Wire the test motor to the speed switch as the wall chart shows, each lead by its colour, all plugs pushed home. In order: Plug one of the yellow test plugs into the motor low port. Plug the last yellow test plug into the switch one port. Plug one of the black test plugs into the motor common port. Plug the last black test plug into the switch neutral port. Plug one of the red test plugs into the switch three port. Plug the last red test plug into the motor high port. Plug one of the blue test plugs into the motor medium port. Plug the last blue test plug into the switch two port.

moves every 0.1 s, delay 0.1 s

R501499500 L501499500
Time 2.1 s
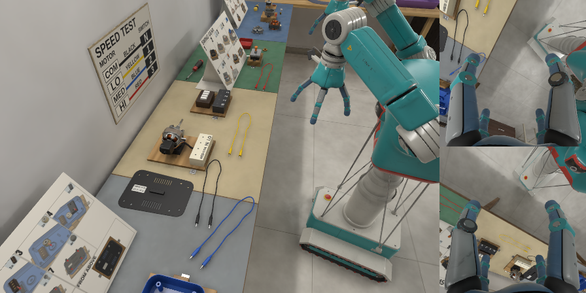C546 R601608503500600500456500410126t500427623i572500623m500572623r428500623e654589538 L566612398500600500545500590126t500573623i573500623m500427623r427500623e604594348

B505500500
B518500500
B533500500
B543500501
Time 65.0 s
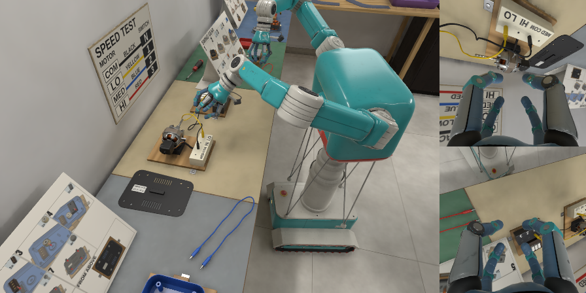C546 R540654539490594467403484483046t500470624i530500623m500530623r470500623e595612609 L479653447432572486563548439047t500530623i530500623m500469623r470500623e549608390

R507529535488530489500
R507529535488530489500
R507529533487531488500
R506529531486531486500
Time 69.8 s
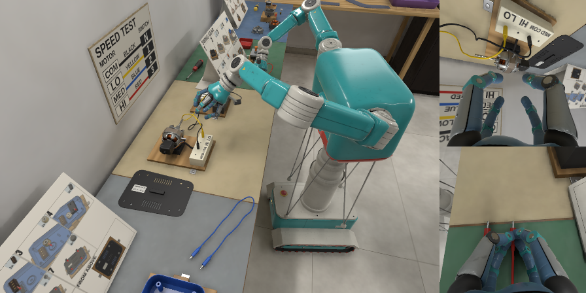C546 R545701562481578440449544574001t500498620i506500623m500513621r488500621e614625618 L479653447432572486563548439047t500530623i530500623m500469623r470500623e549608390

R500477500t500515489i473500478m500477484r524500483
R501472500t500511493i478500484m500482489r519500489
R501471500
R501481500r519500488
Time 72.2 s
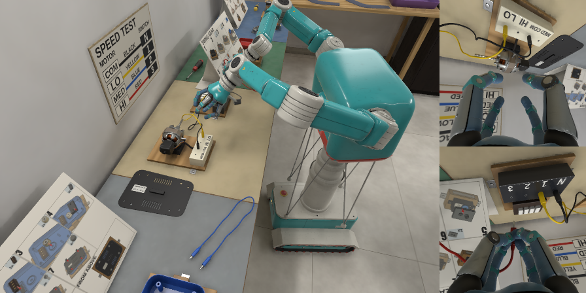C546 R503669533431570516433446449001t500498621i507500623m500513621r489500621e568615591 L479653447432572486563548439047t500530623i530500623m500469623r470500623e549608390

R499525498
R501517500
hold
R502500500
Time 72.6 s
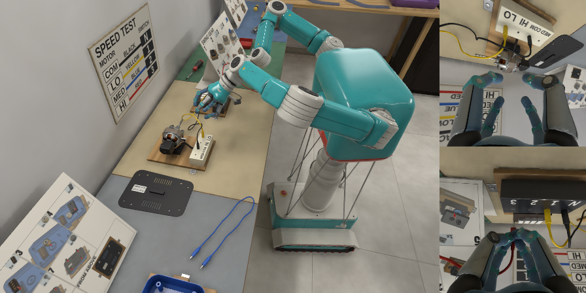C546 R502677532428567519437450441001t500498621i507500623m500513621r489500621e562619587 L479653447432572486563548439047t500530623i530500623m500469623r470500623e549608390

hold
R501500501m501481488
R501507501501500499500
R502515501502500498500m501481488
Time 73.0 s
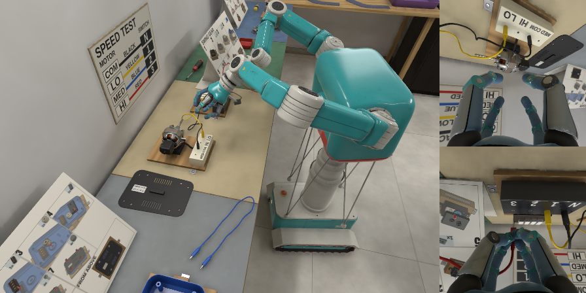C546 R502678533428567519437450441001t500498621i507500623m500513621r489500621e562619587 L479653447432572486563548439047t500530623i530500623m500469623r470500623e549608390

R502513501m501481488
R500506500m501481488r518501488
R499502500m501481488r518501488
R499500500m501481488r518501489
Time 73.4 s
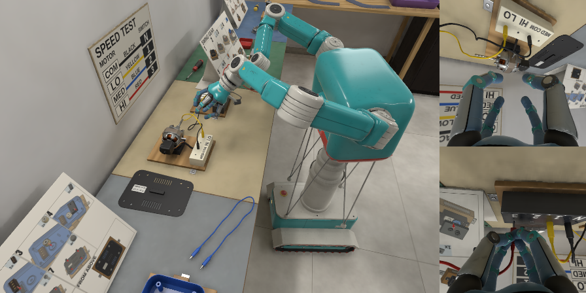C546 R502683533429568520436452440001t500498621i507500623m500513621r488500621e560622586 L479653447432572486563548439047t500530623i530500623m500469623r470500623e549608390

R499500501m501481488r518501489
R499501501m501481488r518501489
R500502500t500513491i476500482m501480487r520501487
R502502499t500512492i477500484m501481488r518501489
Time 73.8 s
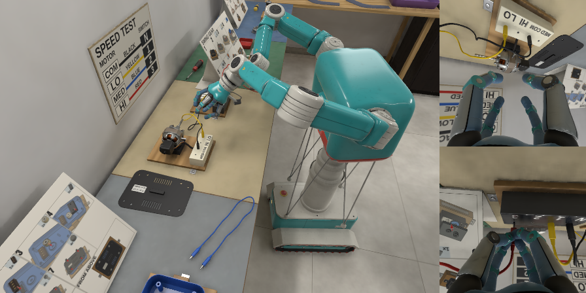C546 R501684533429568520436452440001t500498621i507500623m500513621r489500621e560622586 L479653447432572486563548439047t500530623i530500623m500469623r470500623e549608390

Rm501481488r518501489
Rt500512491i476500482m501479487r520501487
Rt500514489i473500479m501477484r523501484
Rt500516488i471500476m501474482r525501482
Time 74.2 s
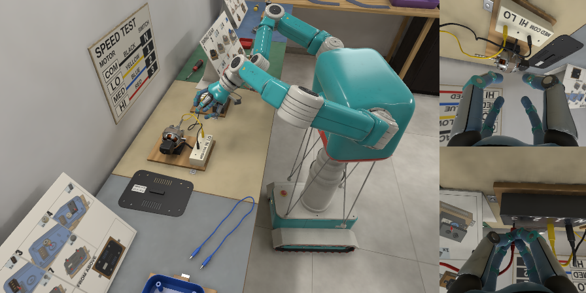C546 R501684533429568520436452440001t500498621i507500623m500513621r488500621e560622586 L479653447432572486563548439047t500530623i530500623m500469623r470500623e549608390

R501500500t500517487i470500474m501473480r526501480
R501503500m501473480r526501480
R501506500m501473480r526501481
R501508500m501473480r526501481
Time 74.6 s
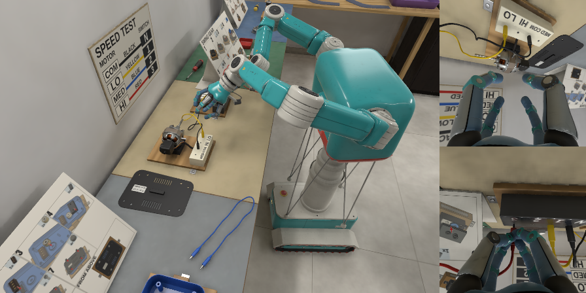C546 R501685533429568521436452440001t500499620i507500622m500513621r489500621e560623586 L479653447432572486563548439047t500530623i530500623m500469623r470500623e549608390

R501508500m501473480r526501481
R501509501m501473480r526501481
R501510501m501473480r526501481
Rm501473480r526501481
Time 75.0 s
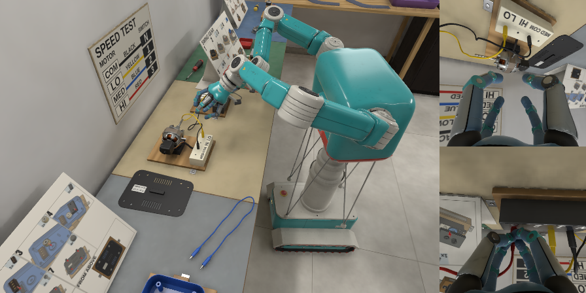C546 R501687533429567521437451440000t500499620i507500622m500513621r489500621e559624586 L479653447432572486563548439047t500530623i530500623m500469623r470500623e549608390

Ri470500475m501473480r526501481
R501507500m501473480r526501481
Rm501473480r526501481
Rt500512491i476500482m501478486r521501487 L500497498500500499500
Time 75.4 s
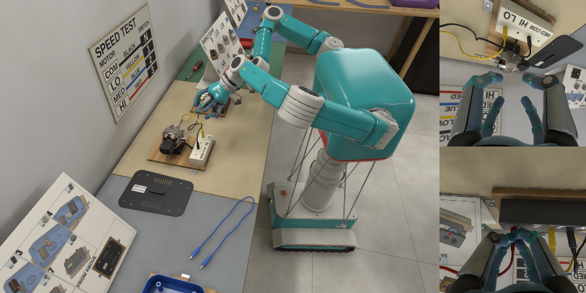C546 R501687533428567521437451440000t500499620i507500622m500513621r489500621e559625586 L479653447432572486563548439047t500530623i530500623m500469623r470500623e549608390

R501504501t500504497i491500495m500492496r508500496 L499490489502499494500
R501502500t500499500i501500500m500501500r499500500 L498482478503498488500
R501500501t500498500i502500500m500502500r498500500 L497476471504497482500
Rt500497500i502500499m500503500r497500500 L497474469505496478500
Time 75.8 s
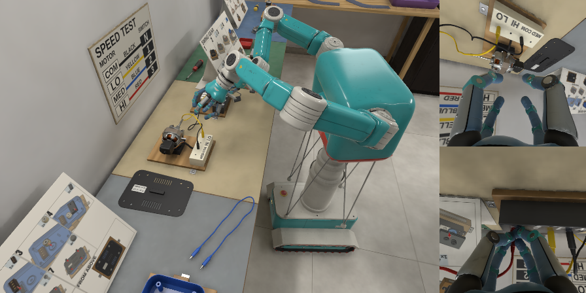C546 R502688533429568520437452440004t500497621i509500624m500514621r487500622e559625586 L479649441442580487570541442047t500530623i530500623m500469623r470500623e550607387

R500498501t500497500i503500499m500504500r496500500 L498473467505496478500
Rt500484501i513500500m500514501r486500501 L499474468505496481500
R501497500t500480502i522500500m500524501r479500501 L500483480503498488500
R501497500t500480502i524500500r484500501
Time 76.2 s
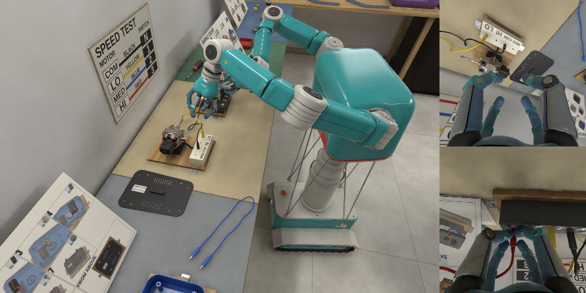C546 R501687533429568521436452440021t500487621i514500622m500522622r479500622e559625586 L479638427470595492583522449047t500530623i530500623m500469623r470500623e551607388

R502498500t500487501i523500500m500508500r493500500
R503498499t500490501i520500501m500498500r501500500
R505497498t500491502i518500502m500493501
R508493498t500496501i512500502m500500501r501500500e502493500
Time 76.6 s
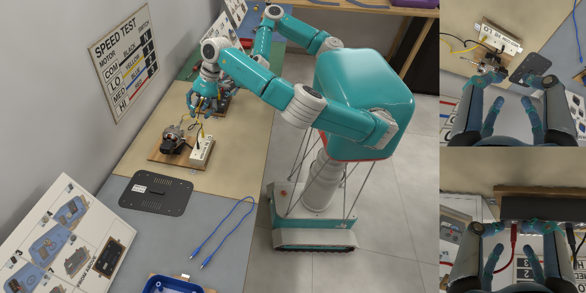C546 R502686533429568520436452440049t500472622i529500620m500534623r469500623e560624586 L479638427471595492583521448047t500530623i530500623m500469623r470500623e550607389

R513487497t500504499i497500501m500496499r505500498e503489498
R518481495t500511497i485500498m500490497r511500497
R525471492500500499500t500515495i476500494m500483494r518500494
R532465492498501496500t500496501i501500502m500500501r496500502
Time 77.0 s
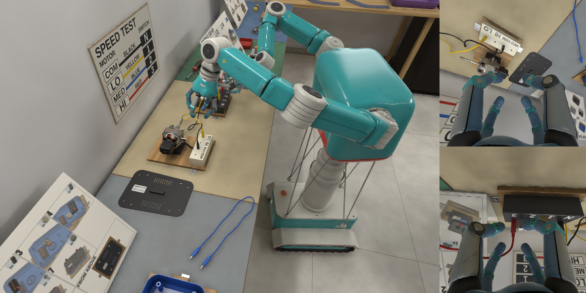C546 R508680531430568520436452440038t500476621i527500621m500527621r476500621e561620586 L479638427471595491583521448047t500530623i530500623m500469623r470500623e550607389

R532473499493502487500i507500503
R530487507487503477500
R529497512485504472500
R529501514485505470500
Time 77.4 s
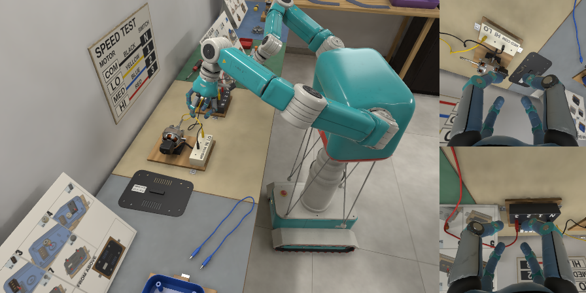C546 R522671532449585512424461448045t500471623i529500623m500529623r471500623e569613591 L479638427471595491583521448047t500530623i530500623m500469623r470500623e550607389

R530504515486505470500e521504520
R530507516486505471500e519507518
R529509516487505471500e515511516
R528511516488505470500e511512513 L501498500
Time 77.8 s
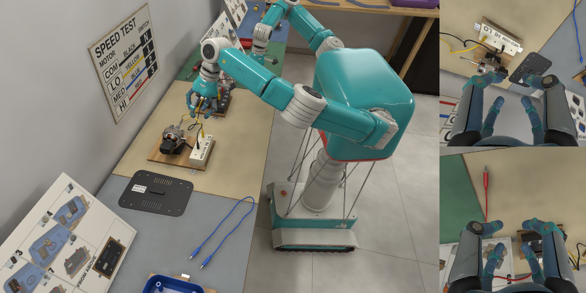C546 R536674538491599494409489460046t500470623i529500623m500529623r470500623e578615600 L479638427471595491583521448047t500530623i530500623m500469623r470500623e550607389

R528513516489505470500
R528515515489505470500
R525518513490505470500
R522521509491504471500
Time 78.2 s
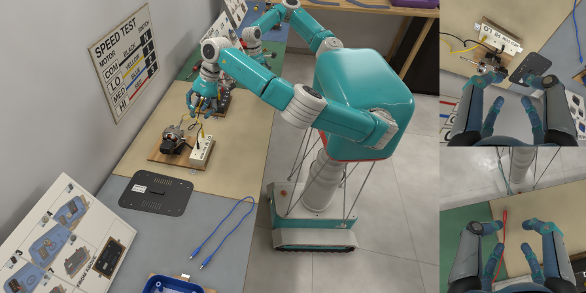C546 R549681544533591476409525466046t500470623i530500623m500529623r470500623e582621606 L479638427471595491583521448047t500530623i530500623m500469623r470500623e550607389

R517524503494502480500
R512525499497501490500
R507515498
hold
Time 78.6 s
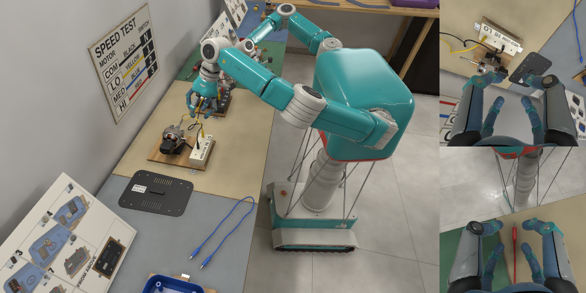C546 R555691545554578468417544466046t500470623i529500623m500529623r470500623e579628606 L479638427471595491583521448047t500530623i530500623m500469623r470500623e550607389

hold
R500499500
hold
hold
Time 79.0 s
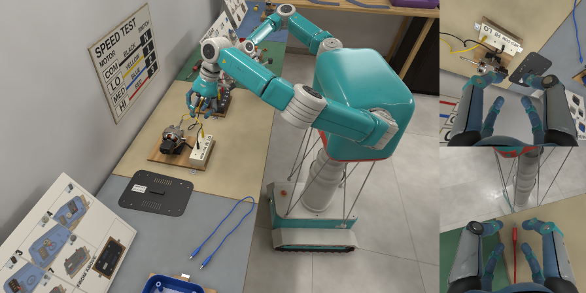C546 R555691545554578468417544466046t500470623i529500623m500529623r470500623e579629606 L479638427471595491583521448047t500530623i530500623m500469623r470500623e550607389

R502506497t500505500i496500500m500495500r505500500
R503513494500501499500
R503514495i496500500r505500500e494504497
R503511497t500501500i499500500m500499500
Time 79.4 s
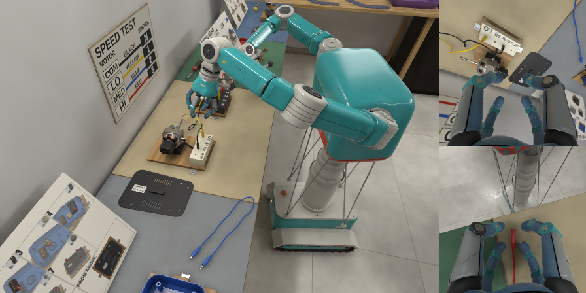C546 R556695543554578468417545467038t500474623i527500623m500526623r474500623e578630606 L479638427471595491583521448047t500530623i530500623m500469623r470500623e550607389

R503509499500500501500t500505498i492500498m500492497r509500497
R502507500t500502500i498500500m500498500r502500500
Rt500504499i495500498m500494498r506500498
Rt500499501i501500501m500502501r497500501
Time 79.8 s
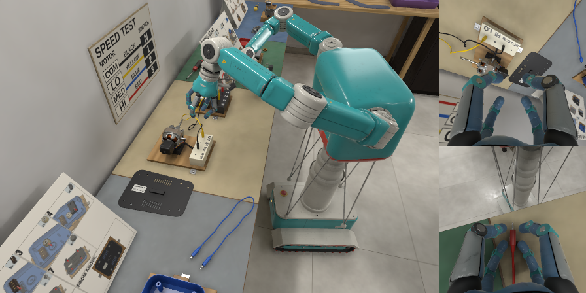C546 R556699543554578468417544467031t500477622i522500622m500522622r479500622e577632606 L479638427471595491583521448047t500530623i530500623m500469623r470500623e550606389

R500499500m500502501
hold
Rt500503501i498500501m500498501r503500501
R501500500t500504500i496500500m500496500
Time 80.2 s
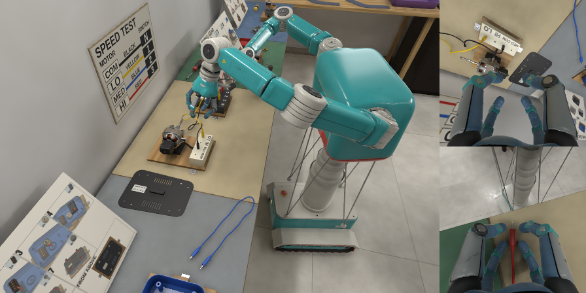C546 R556699543554578468416544467033t500477623i523500623m500523623r477500623e577632606 L479638427471595491583521448047t500530623i530500623m500469623r470500623e550606389

R501502500t500505500i495500500m500495500r505500500
R501502500t500505500i495500500m500495500r506500500
R501502500t500505500i495500500m500496500r505500500
Rt500505500i495500500m500496500r505500500
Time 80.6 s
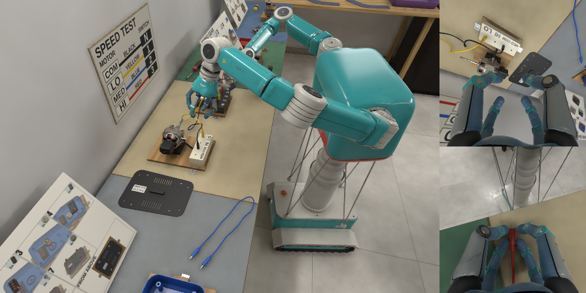C546 R556700543554578468416544467021t500483623i518500623m500517623r483500623e577632605 L479638427471595491583521448047t500530623i530500623m500469623r470500623e550606389

R501501500t500505500i495500500m500496500r505500500
R502502500t500505500i495500500m500501500r499500500
R502502500t500505500i495500500r499500500
Rt500505500i494500500
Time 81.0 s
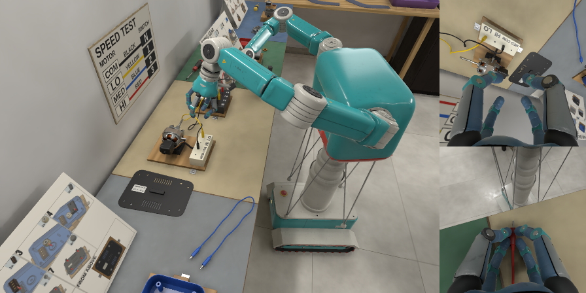C546 R556700543553578468416544467013t500489623i513500623m500515623r486500623e577632605 L479638427471595491583521448047t500530623i530500623m500469623r470500623e550606389

Rt500505500i494500500
Rt500505500i494500500
Rt500505499i494500499m500502501
Rt500506496i490500494m500493497r508500496
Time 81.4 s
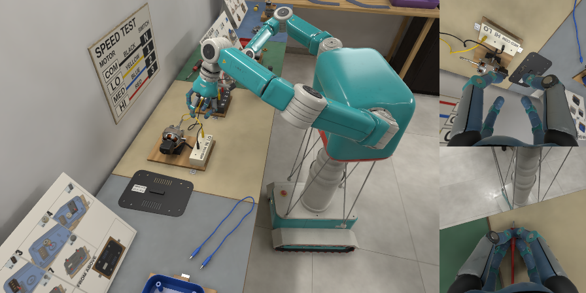C546 R556700543554578468416544467008t500494624i508500625m500515622r486500623e577632605 L479638427471595491583521448047t500530623i530500623m500469623r470500623e550607389

Rt500514490i478500484m500481490r520500488
Rt500521483i469500473m500471480r530500478
R502500500i469500473m500472480
R502496500m500474481
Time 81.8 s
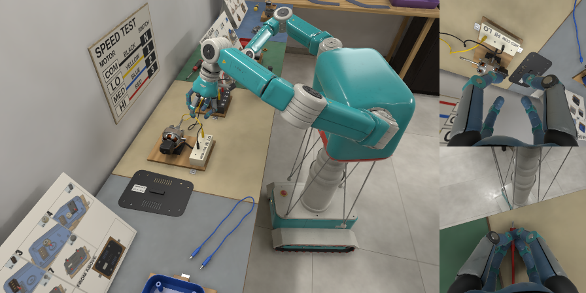C546 R556701543554578468416544467002t500497621i507500623m500513621r488500621e577632605 L479638427471595491583521448047t500530623i530500623m500469623r470500623e550607389

R502491500
R501484500t500515489i473500478m500477484r525500483
R501479500t500511493i478500484m500482489r520500488
R501474501
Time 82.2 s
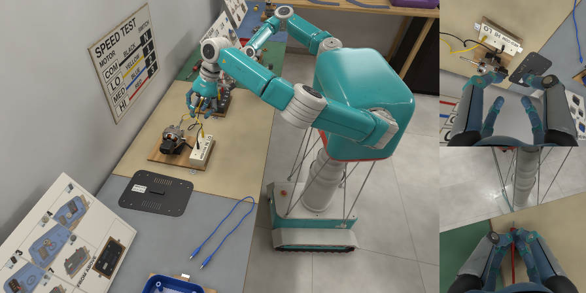C546 R556696543554578468416544467001t500498620i506500623m500513621r489500621e577631606 L479638427471595491583521448047t500530623i530500623m500469623r470500623e550606389

R501473500
R501481500
hold
hold
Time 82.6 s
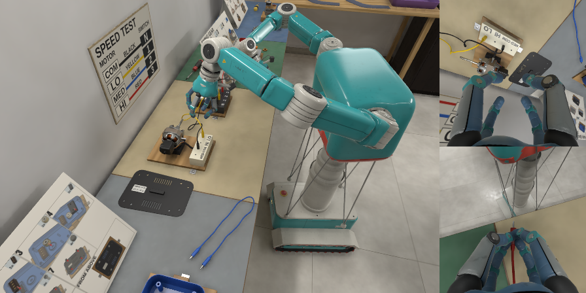C546 R556688543554578468416544467001t500498621i507500623m500513621r489500622e580627606 L479638427471595491583521448047t500530623i530500623m500469623r470500623e550606389

Rm500481488
R499497498500500501500 L501498500501500499500
R494488491499498507500 L500498499502500492500
R489477484498496513500 L499498499504500485500
R484474476498495517500e494485491 L500499500504500486500
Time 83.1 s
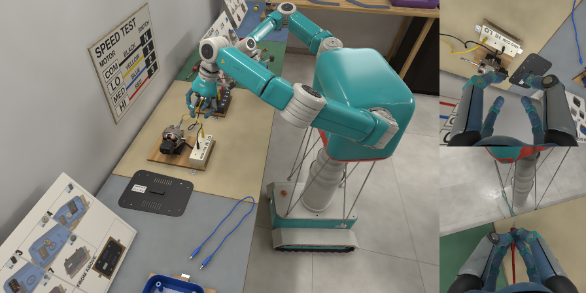C546 R554685540549581468414538465001t500498621i507500623m500513621r488500622e579625605 L479638427479598494585515449047t500530623i530500623m500469623r470500623e548608395

R476477466498494519500e485484484
R471480459499493520500
R469482455499493520500
R469484455499494519500
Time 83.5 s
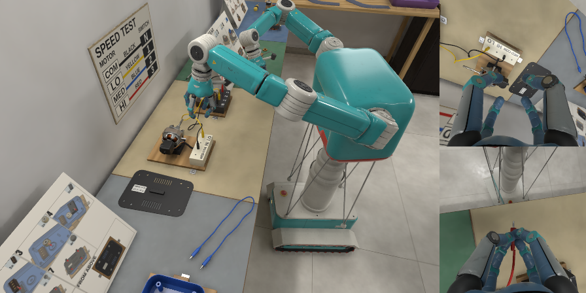C546 R544677528530590470411515457001t500498621i507500623m500513621r489500622e573620599 L479638427488599497586509449047t500530623i530500623m500469623r470500623e547609400

R468486455500494518500t500512491i476500482m500480487r521500486
R467487454500493519500e475490464
R467489454500493519500t500514490i473500479m500477485r524500484e478489462
R468490454501494518500t500516488i471500476m500474482r526500481
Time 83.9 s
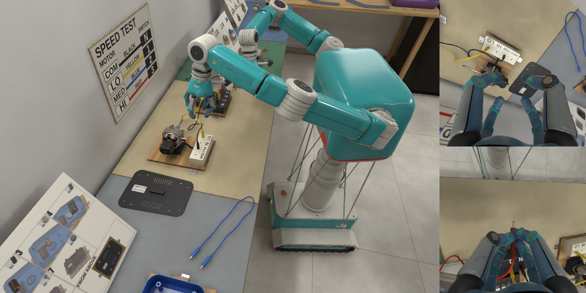C546 R529671508507596472415491448001t500498620i507500623m500513621r489500622e562617585 L479638427488599496586509449047t500530623i530500623m500469623r470500623e547609399

R468491454502494518500t500517487i470500474m500473480r527500479
R467491453502494518500
R467493454503493518500
R467494454504493518500e489495452
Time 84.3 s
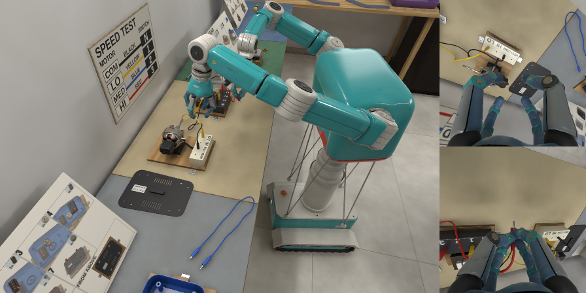C546 R514667488484595474426471440001t500499620i506500623m500513621r489500622e553614567 L479638427488599496586509449047t500530623i530500623m500469623r470500623e547609400

R467495454504494518500r527500480e492496451
R467497454504494519500e494500450
R467499455505494519500e496505449
R467501455506494520500e499508447
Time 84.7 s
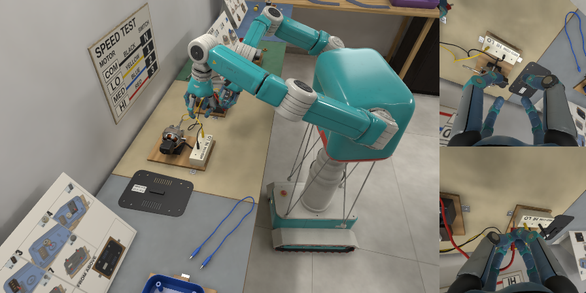C546 R498665468462589477442457431000t500499620i506500623m500513621r489500622e549613545 L479638427488599496586509449047t500530623i530500623m500469623r470500623e547609399

R467503455506493521500e502511447
R471509460507494521500
R477514469508495521500
R485520480507496516500e501524475
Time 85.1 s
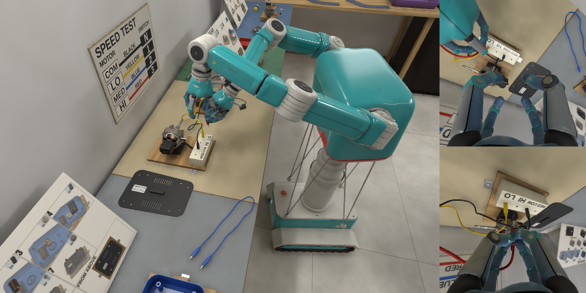C546 R483667449439577481463451421000t500499620i506500623m500513621r489500622e550617522 L479638427488599496586509449047t500530623i530500623m500469623r470500623e547609399

R493526491503498508500
R498523500t500514489i473500478m500476483r524500483
R501511501t500510493i477500484m500481488r520500487
hold
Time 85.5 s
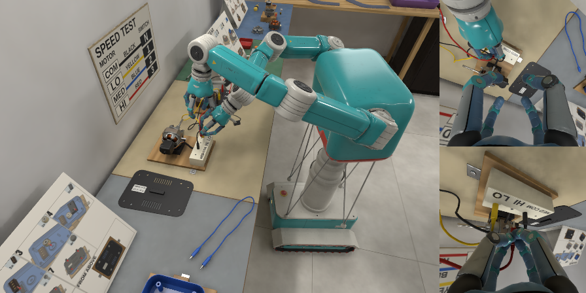C546 R479677443429568482473451417000t500499620i506500623m500513621r489500622e549626515 L479638427488599496586509449047t500530623i530500623m500469623r470500623e547609400

hold
Ri477500483
hold
hold
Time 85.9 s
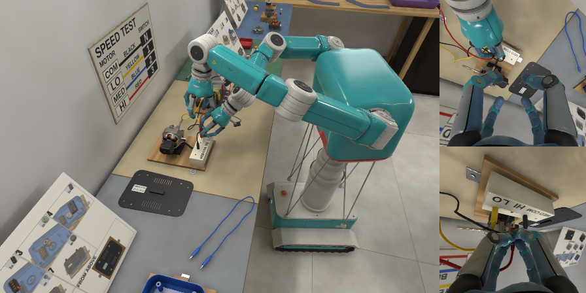C546 R479678443429568482473451417001t500499620i507500623m500513621r489500622e549626515 L479638427488599496586509449047t500530623i530500623m500469623r470500623e547609400

R500498501
hold
hold
hold
hold
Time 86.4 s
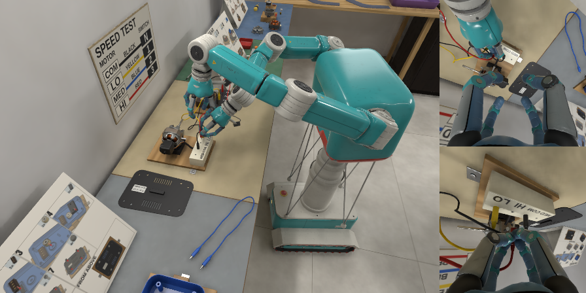C546 R479678443429568482473451417001t500499620i507500623m500513621r489500622e549626515 L479638427488599496586509449047t500530623i530500623m500469623r470500623e547609400

R501506502502500500500
R502512503503500500500
R502511502
R500506501501500501500
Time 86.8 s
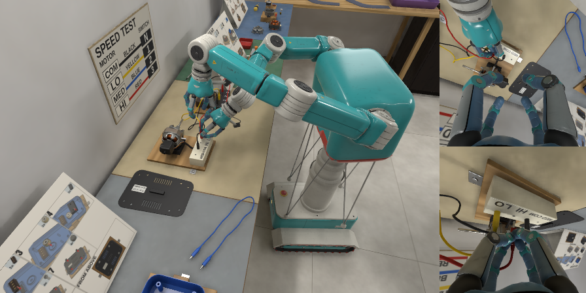C546 R479680444429569484473453416001t500499620i507500623m500513621r489500622e549628515 L479638427488599496586509449047t500530623i530500623m500469623r470500623e547609400

R499502500
R499500499
R499500499
R499501499
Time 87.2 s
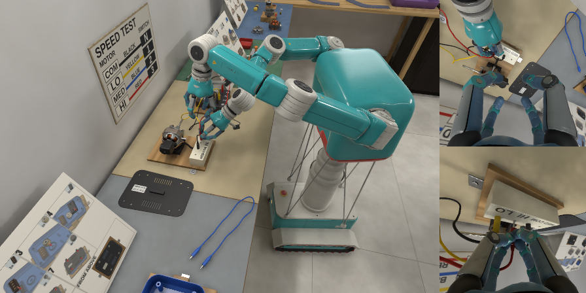C546 R478682444429568485474453416001t500499620i507500623m500513621r489500622e549629514 L479638427488599496586509449047t500530623i530500623m500469623r470500623e547609400

R500502500
R502502501
R502502501t500513491i474500481m500478486r523500485
Rt500515489i472500477m500475483r525500482 L500499500
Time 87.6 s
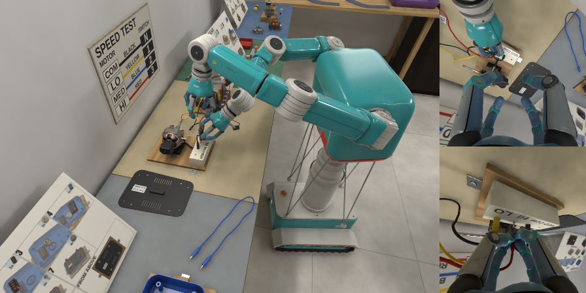C546 R478683444428568484474453416001t500499620i507500623m500513621r489500622e549629514 L479638427488599496586509449047t500530623i530500623m500469623r470500623e547609400

Rt500516487i469500474m500473480r528500479
hold
R501502500
hold
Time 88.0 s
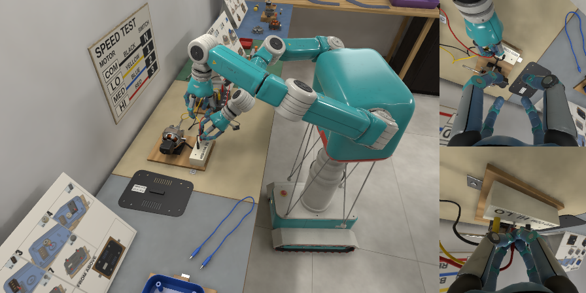C546 R478683444428568484474453416000t500499620i507500623m500513621r489500622e549629514 L479638427488599496586509449047t500530623i530500623m500469623r470500623e547609400

R501501500
R501498500
R501494500
R501490500
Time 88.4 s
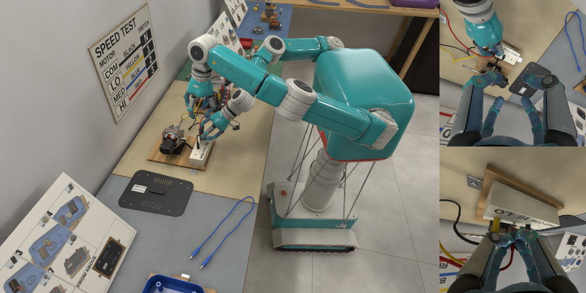C546 R478683444428568484474453416000t500499620i507500623m500513621r489500622e549629514 L479638427488599496586509449047t500530623i530500623m500469623r470500623e547609400

R501489500t500511492i476500482m500480487r521500486
R501493500t500510493i477500483m500481488r520500487
hold
hold
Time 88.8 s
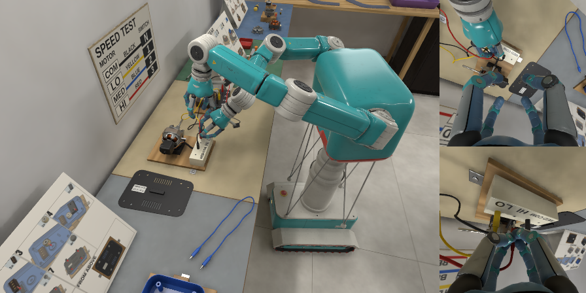C546 R478680444429568484474453416000t500499620i507500623m500513621r489500622e549628515 L479638427488599496586509449047t500530623i530500623m500469623r470500623e547609400

hold
R501501501501500500500
R501505501502500500500
R500506500
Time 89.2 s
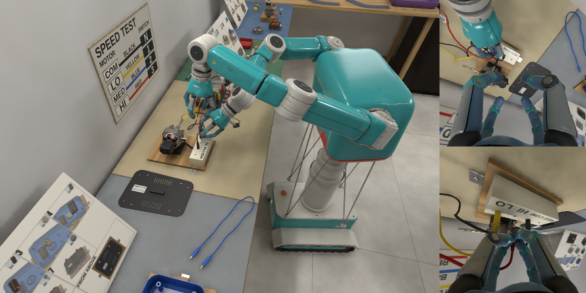C546 R478680444429568485474454415001t500499620i507500623m500513621r489500622e549628515 L479638427488599496586509449047t500530623i530500623m500469623r470500623e547609400

R500503500
R499501500
R499501499
R498501499e499507500
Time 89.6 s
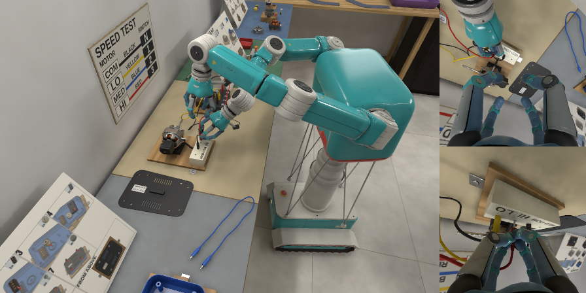C546 R478682444429569486474455415001t500499620i507500623m500513621r489500622e549630514 L479638427488599496586509449047t500530623i530500623m500469623r470500623e547609400

Re499509502
R500501501
R501502501500500500500t500511492i475500482m500479487r521500486
R502503500t500510493i477500483m500481488r520500487
